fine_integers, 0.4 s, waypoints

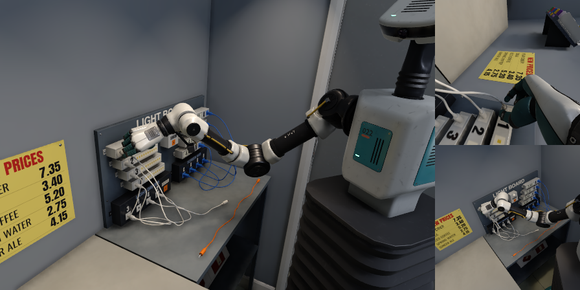R 608 -447 304, 52 -57 -64, 77 64 5, 9, tips 15 30 124, 15 64 126, 6 43 71, -10 41 64, -22 40 58. Base. Camera 702 439 701, -39 -84 -38, -92 40 6
60788,-44659,30396,9941,20673,-4038,852,1452,3006,12436,1505,6387,12558,628,4329,7076,-975,4108,6428,-2177,3963,5821,0,0,0

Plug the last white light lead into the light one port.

60593,-44683,30474,9999,20723,-3947,35,1539,3707,12441,1650,5534,12573,626,4331,7454,-977,4061,6538,-2118,3915,5922,13,-25,-6
